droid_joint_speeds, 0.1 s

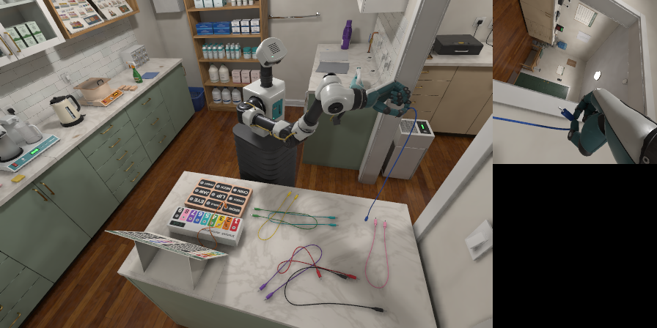R joints 91 5 68 50 -77 -88, 712 -146 1499, 97 12 -22, -6 97 24, 0, tips 17 38 106, 19 54 108, 6 44 67, -10 42 60, -22 41 54. Torso joints 366. Base. Camera 842 -900 1898, -57 46 -68, 69 71 -9

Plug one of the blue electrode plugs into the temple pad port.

[0.37, -0.11, -0.21, -0.19, 0.15, -0.23, 1.00, 0.000, 0.000, 0.000, 0.000, 0.000, 0.000, 0.000, 0.000, -0.018, 0.000, 0.000, 0.000, 0.010, 0.007, -0.007, 0.000, 0.000, 0.000, 0.00]
